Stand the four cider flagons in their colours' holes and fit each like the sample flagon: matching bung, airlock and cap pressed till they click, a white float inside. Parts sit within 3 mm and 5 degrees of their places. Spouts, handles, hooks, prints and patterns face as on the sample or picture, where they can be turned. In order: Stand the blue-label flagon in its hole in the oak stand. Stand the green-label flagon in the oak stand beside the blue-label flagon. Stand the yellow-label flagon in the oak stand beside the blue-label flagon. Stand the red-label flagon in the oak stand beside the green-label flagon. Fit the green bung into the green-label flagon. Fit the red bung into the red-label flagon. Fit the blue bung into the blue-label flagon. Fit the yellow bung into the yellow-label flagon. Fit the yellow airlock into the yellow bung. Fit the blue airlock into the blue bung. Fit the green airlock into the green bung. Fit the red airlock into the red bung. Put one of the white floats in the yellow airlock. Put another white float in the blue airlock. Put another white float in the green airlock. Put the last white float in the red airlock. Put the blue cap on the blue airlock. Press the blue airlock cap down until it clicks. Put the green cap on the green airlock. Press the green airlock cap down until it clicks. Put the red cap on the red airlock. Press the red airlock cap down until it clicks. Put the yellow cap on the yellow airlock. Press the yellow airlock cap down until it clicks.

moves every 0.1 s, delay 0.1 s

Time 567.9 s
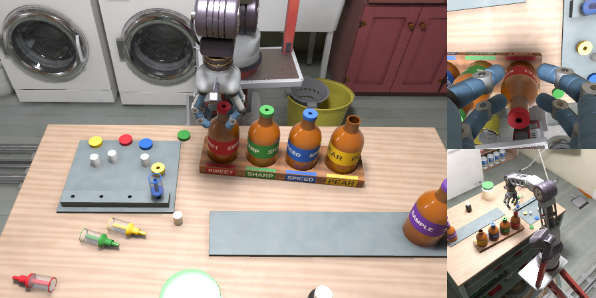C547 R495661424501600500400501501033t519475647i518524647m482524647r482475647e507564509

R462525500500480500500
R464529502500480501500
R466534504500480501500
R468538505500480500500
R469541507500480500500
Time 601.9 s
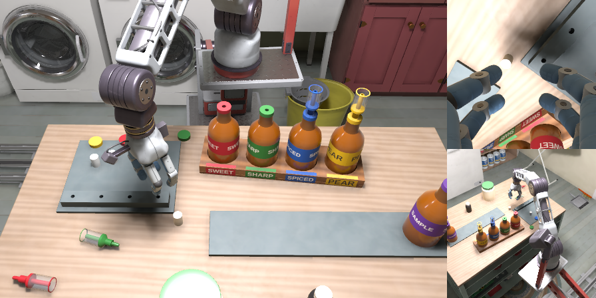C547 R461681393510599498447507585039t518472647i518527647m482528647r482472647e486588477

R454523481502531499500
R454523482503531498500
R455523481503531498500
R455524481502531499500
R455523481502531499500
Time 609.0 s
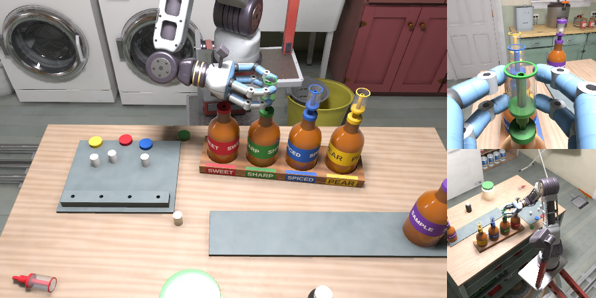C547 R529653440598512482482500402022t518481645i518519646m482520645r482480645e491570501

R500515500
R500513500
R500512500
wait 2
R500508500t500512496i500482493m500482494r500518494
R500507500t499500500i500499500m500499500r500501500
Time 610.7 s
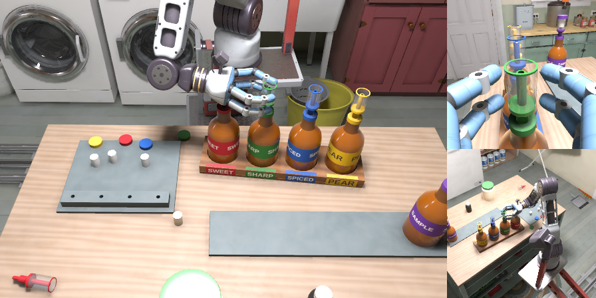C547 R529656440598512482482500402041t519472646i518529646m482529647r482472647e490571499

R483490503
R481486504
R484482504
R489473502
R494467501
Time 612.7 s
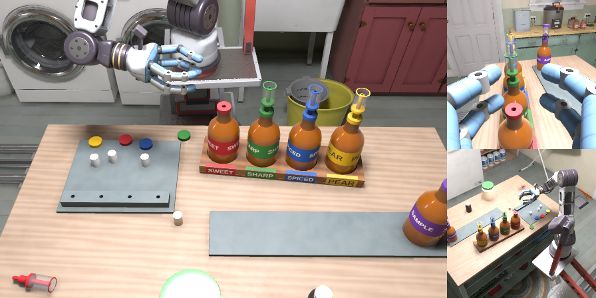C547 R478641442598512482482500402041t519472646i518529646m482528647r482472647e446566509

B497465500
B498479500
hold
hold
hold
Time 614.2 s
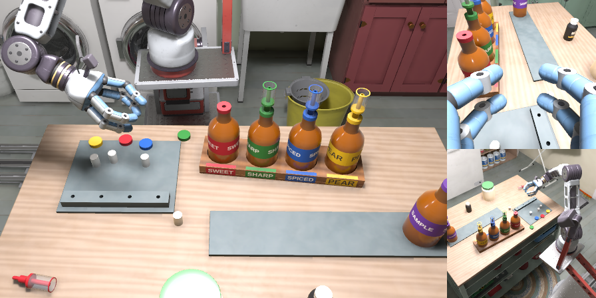C547 R450657416583551478478494403038t519473646i518527646m482527647r482473647e433573498

R475523462501503520500
R476523461501503520500
R476524461501503519500
R476524462502503519500
R476524462502503520500
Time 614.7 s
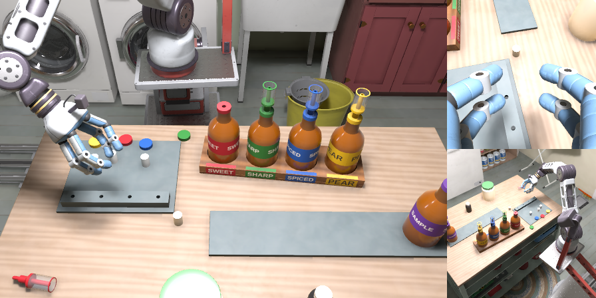C547 R437669398563574476476489403038t519473646i518527646m482528647r482473647e432579489

R476524462502502520500
R476525462502502519500
R476525462502502519500
R476524462502502520500
R476525461503502520500
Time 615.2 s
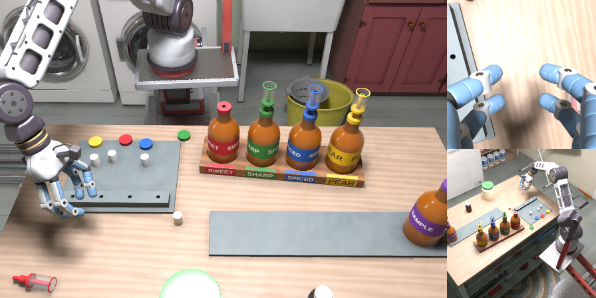C547 R423683376530593478478484404038t519473646i518527646m482528647r482473647e433594471

R477525461503502520500
R476526462502502520500
R476525462502502520500
R478525465502502518500
R487517478502501512500
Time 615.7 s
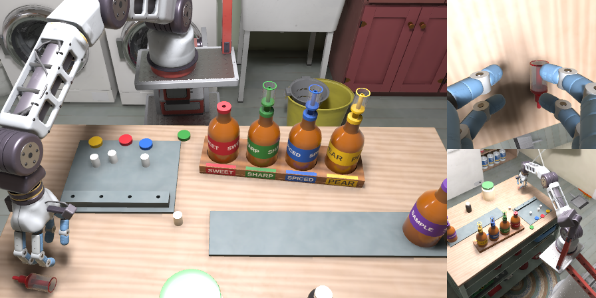C547 R409696355495598481480481404038t519473646i518527646m482528647r482473647e435618454

R494506492
hold
hold
hold
hold
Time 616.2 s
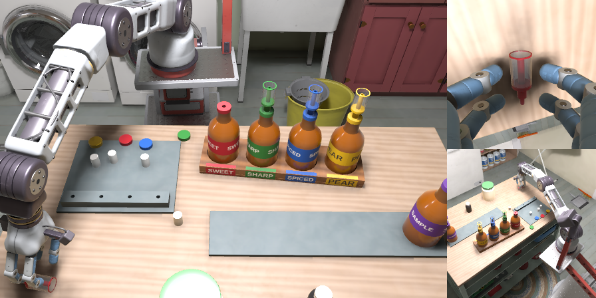C547 R407698351488598483481481404038t519473646i518527646m482528647r482473647e436622452

R501501500
hold
hold
hold
R499509499
R497519498
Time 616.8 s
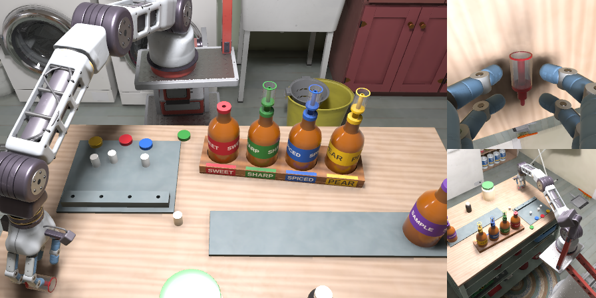C547 R407700351488598483481481404038t519473646i518527646m482528647r482473647e436623452

R496524497499500500500
R496520496t500501500i500499500m500498500r500502500
R497517497t500504500i500496500m500495500r500506500
R498513498
R499507499t500504500i500496500m500495500r500506500
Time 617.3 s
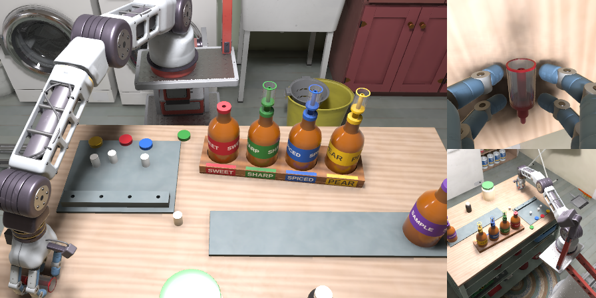C547 R405710349488598482481480404033t519476646i518525646m482524647r482477647e434629450

Rt500504500i500496500m500495500r500504500
Rt500504500i500496500m500499500r500501500
Rt500504499i500493498m500492498r500509497
Rt499514495i500479492m500478491r500523491
Rt499523490i500466484m500465483r500535483
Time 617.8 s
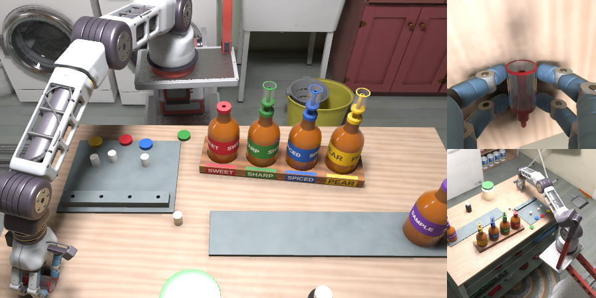C547 R405710349488598482481480404027t519479646i518522646m482522647r482479646e434629450

Rt500524489i500465482m500463481r500537481
Rm500464482r500536481
R500498500i500466483
R502489502500500499500m500465482
R506478506500499497500
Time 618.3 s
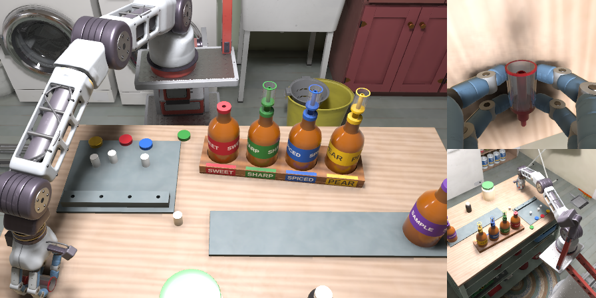C547 R405709350489598482481480404025t519480646i518521646m482521646r482480646e434628450

R514473514500498493500
R522474522500498489500
R529475529500498486500
R532476533500497484500
R533476534500497483500
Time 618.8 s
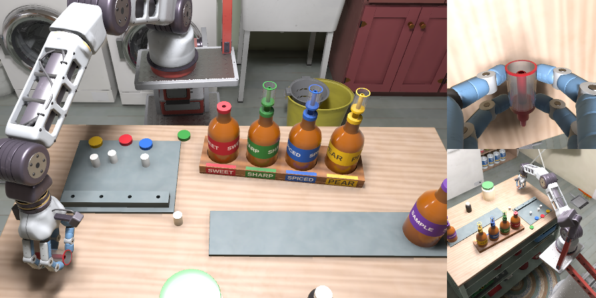C547 R418696362509598481482483403025t519480646i518521646m482521646r482480646e435607460

R533476533501497483500
R534476533501496483500
R534476533500496483500
R534476534500497483500
R534477533501497483500
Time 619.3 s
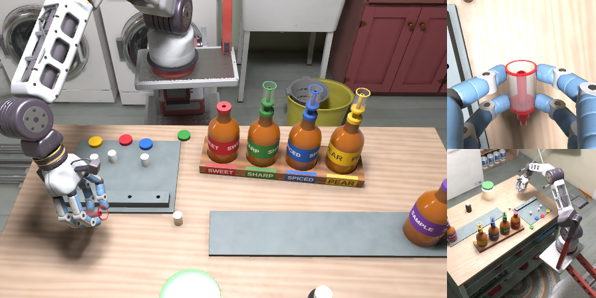C547 R436683380538591483483489402025t519480646i518521646m482521646r482480646e437590474

R534477533501496483500
R533477533500496482500
R533477533500497482500
R534477533500497483500
R535477533500496483500
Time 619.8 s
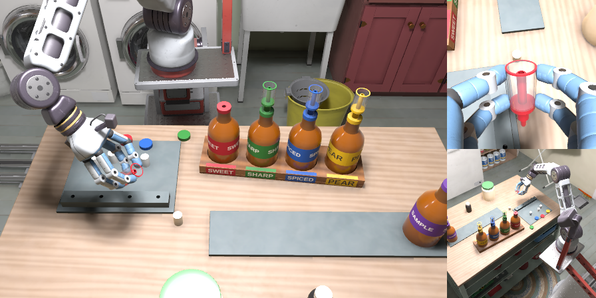C547 R454670397564576486486493401025t519480646i518521646m482521646r482480646e439579485

R534477533500496483500
R534478533501496483500
R534477533500496483500
R534477533500497483500
R534477533500497483500
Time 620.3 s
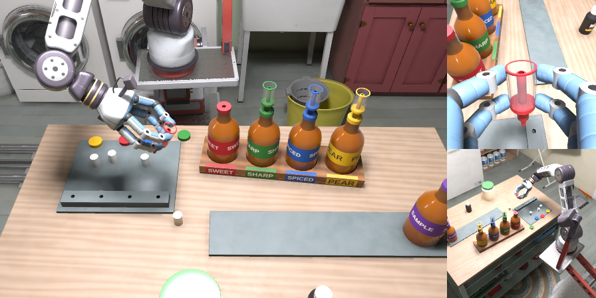C547 R473658415584553490491497401025t519480646i518521646m482521646r482480646e442572495

R535478533500496483500
R535479533500496483500
R535481533500496483500
R535485534500497483500
R537491534500497483500
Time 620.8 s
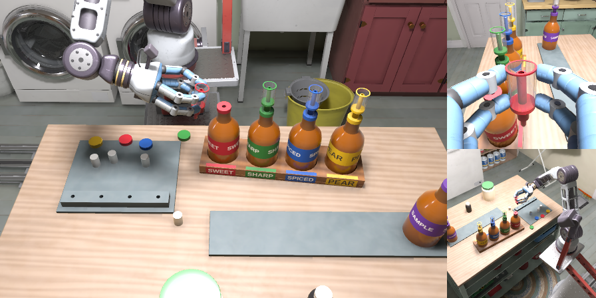C547 R491647433597526496496499400025t519480646i518521646m482521646r482480646e447567503

R535497533500497485500
R522500521500498490500
hold
R500500501
R500500500500499500500
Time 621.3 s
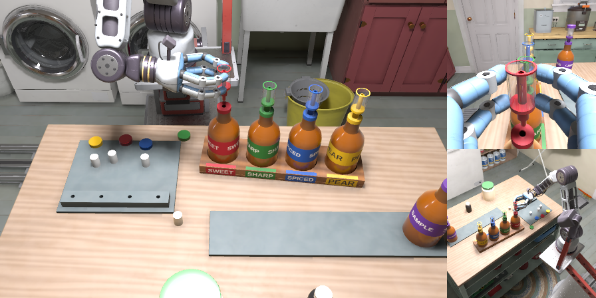C547 R501645443599511498498499400025t519480646i518521646m482521646r482480646e450567503

R500501500
R500507500501500501500
R501513500502500501500
R501515500
R500514500
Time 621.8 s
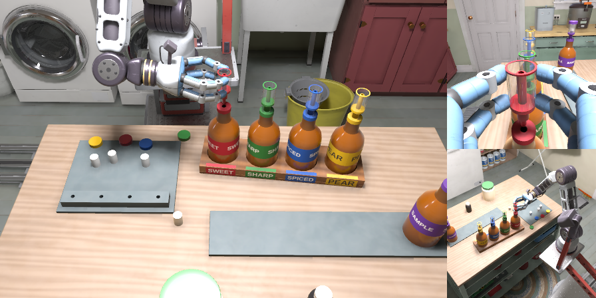C547 R501650443599512499499501400025t519480646i518521646m482521646r482480646e449568500

R500514500
R500515500500500501500
R500514500
R500513500
hold
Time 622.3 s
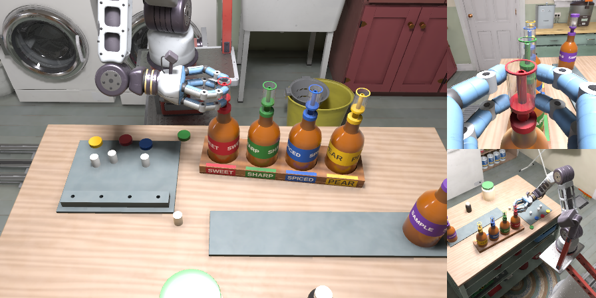C547 R501655443599511499499500400025t519480646i518521646m482521646r482480646e448571495

R500510500501500501500
R500509500
hold
Rt499518493i500473489m500473488r500528488
R500507500t500506498i500490497m500490497r500510497
R500505500t500499500i500500501m500500501r500500501
R500503500i500501500m500501500r500499500
R501501500
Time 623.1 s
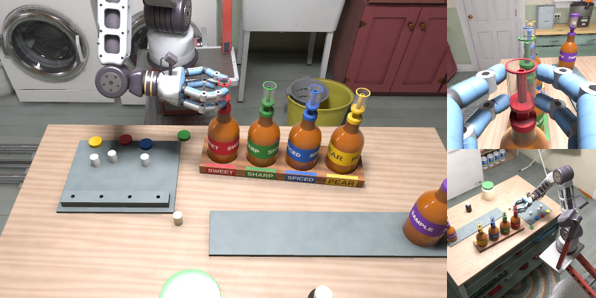C547 R501656443599512499499501400029t520478646i518522646m482522647r482479647e448571495

R501498500t500500499i500500499m500500499r500500499
Rt500498499i500502499m500502499r500498499
Rt500494500i500505500m500505500r500493500
Rt499493501i500507500m500506500r500492500
R498499500t499496501i500504501m500504500r500495500
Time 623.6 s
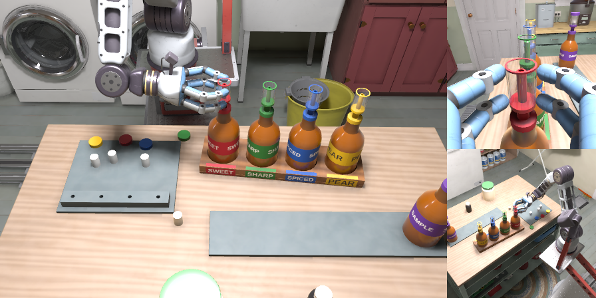C547 R501655443599512499499501400036t520474646i518526646m482526646r482475646e449571496

R489495500r500498500
R479490499500500501500
R475494493499499506500i500499500
R477504485498499512500t500501500m500499500r500501500
R481516474496498520500t500505500i500495500m500496500r500504500
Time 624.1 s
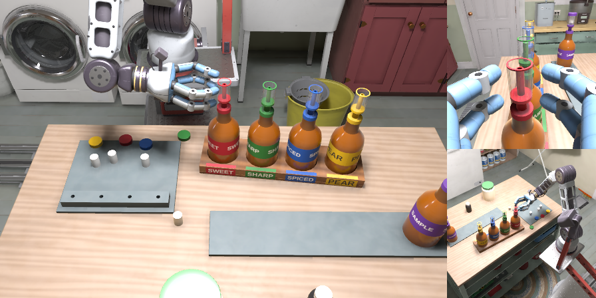C547 R494653442599516499499501400042t519472646i518529647m482529646r482471646e446570498

R484525466495497526500
R486532461495496530500m500496500r500504500
R486533461495496531500t500505499i500492498m500492498r500508498
R486533461495496532500t500500501i500499500m500500501r500500501
R486533461495496532500t500503499i500496499m500497499r500503499
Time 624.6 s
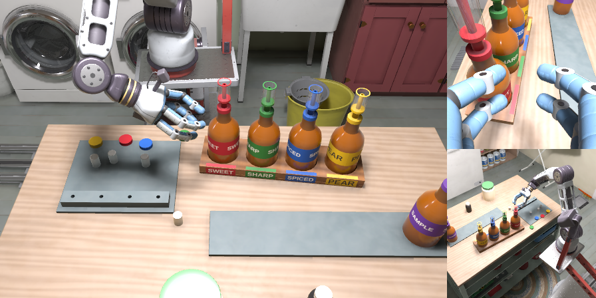C547 R484669423578562502508493401028t519478646i518522646m482522645r482478645e449572493

R487534460495495531500t500498500i500502501m500502501r500498501
R487534460496495531500t500499500i500502501
R487534461497494532500
R488535461498494532500
R488535461498493531500
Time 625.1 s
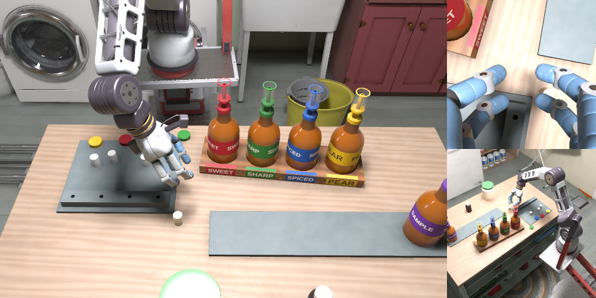C547 R476687402533594502522494403031t519477646i518523647m482523646r482477646e458582479

R489533463497494529500
R493521477498496519500
R498509492499499508500
hold
hold
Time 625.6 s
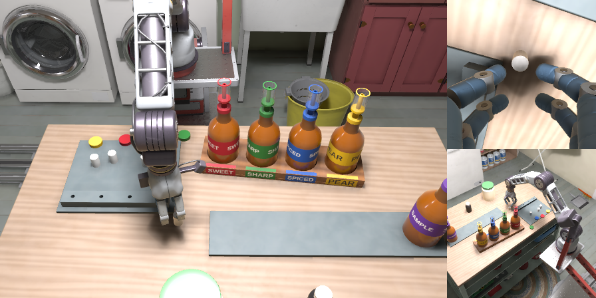C547 R471698389500600500530499404031t519477647i518523647m482523646r482477646e464590471

hold
hold
R500500501
R500501502
hold
hold
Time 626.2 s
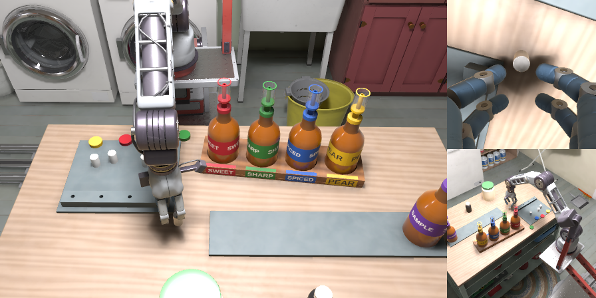C547 R471699390500600499530499404031t519477647i518523647m482523646r482477646e465590471

hold
R499507499
R498515499
R499518499
R499516500t500502500i500498500m500499500r500501500
R500513500t500505500i500495500m500495500r500505500
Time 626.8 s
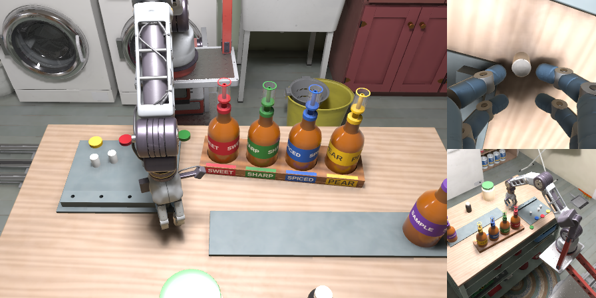C547 R471705389500600500530500404031t519477647i518523647m482523646r482477646e464592468

R500510500r500508500
R500505499t500505500i500495500r500504500
Rt500505500i500495500m500496500r500505500
R500500500i500495500m500496500r500504500
Rt500499500i500499500m500496500
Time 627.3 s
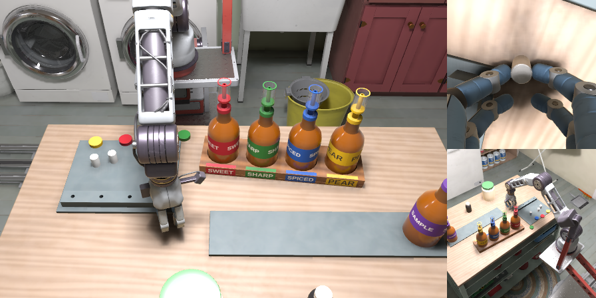C547 R471708389500600500529499404019t519483647i518518647m482517646r482484646e464594467

Rt500504498i500493497m500496498r500504498
Rt500509497i500487495m500491496r500509496
Rt500513495i500483493m500486494r500513494
R500500499m500489495
Rt500512495i500482493m500492497r500508497
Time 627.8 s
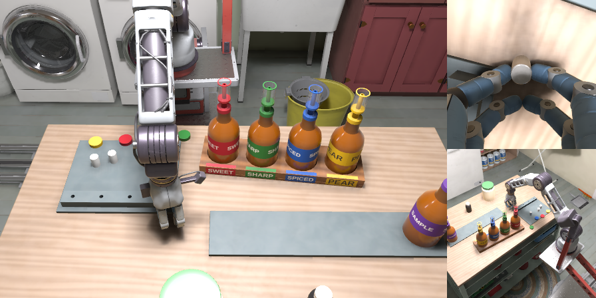C547 R471708389500600499530499404016t519485646i518516646m482507642r482494642e465594467

Rr500506498
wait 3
R500498500
R503487501
R507476503
R517468507
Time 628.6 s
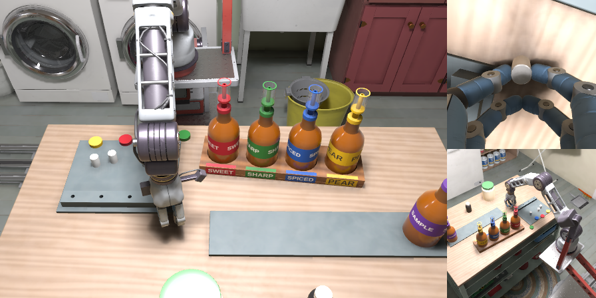C547 R472703389500600499530499404016t519485646i518516646m482506643r482494643e465591469

R527467511
R535465513
R538466515
R540465516
R540465516
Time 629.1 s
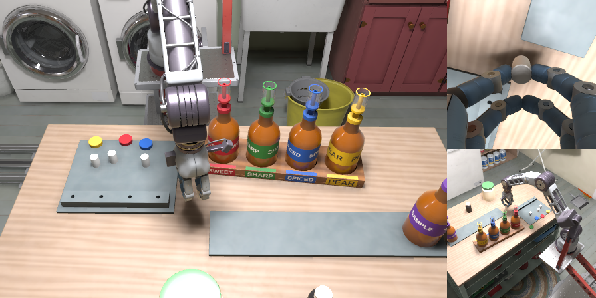C547 R490685397500600499530499404016t519485646i518516646m482506643r482494643e472582480

R540465515
R539465515501500500500
R539465515
R540465516
R540466516
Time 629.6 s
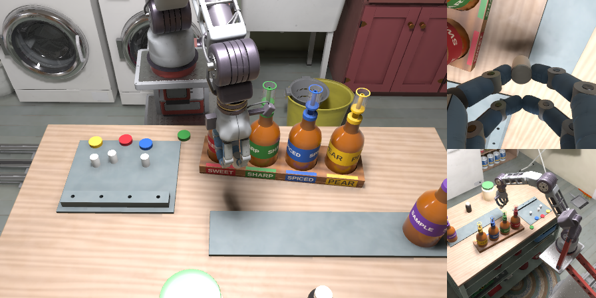C547 R510666406500600500530500404016t519485646i518516646m482506643r482494643e480576490

R540465516
R539466515
R539466515
R540468516
R542471517
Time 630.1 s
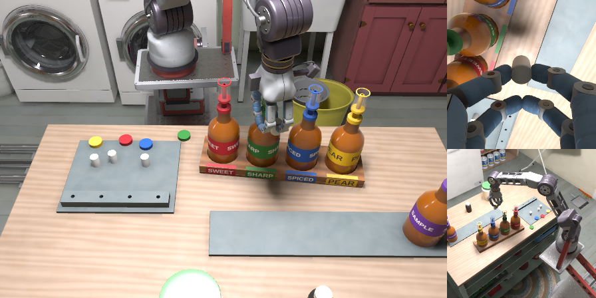C547 R529650413500600500530500404016t519485646i518516646m482506643r482494643e485574495

R543475517
R544478517
R545482517
R546486518
R548490519
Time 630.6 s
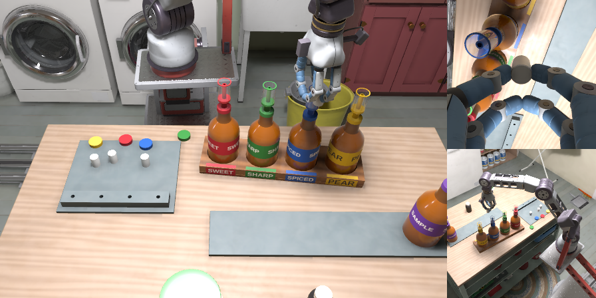C547 R554637424500600500530500405016t519485646i518516646m482506643r482494643e497577498

R549492519
R550497519
R547499519
R530500512
R511500504
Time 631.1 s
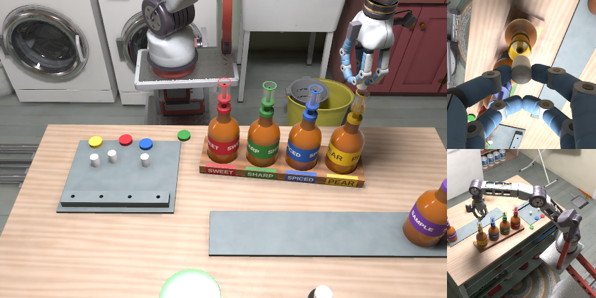C547 R576635433500600500530500405016t519485646i518516646m482506643r482494643e508583498

hold
hold
R499507500499500500500
R499513501
R499515501
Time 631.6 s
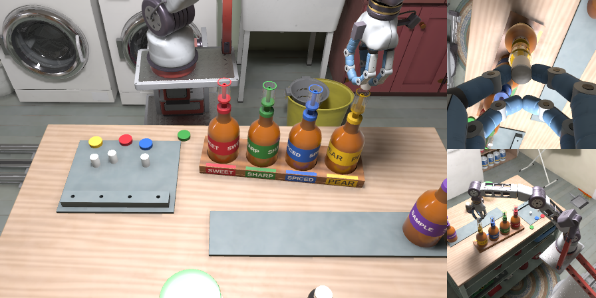C547 R577638434500600500530500405016t519485646i518516646m482506643r482494643e510583499

R499513500
R500514500
R500514500
R500509500
R500503500
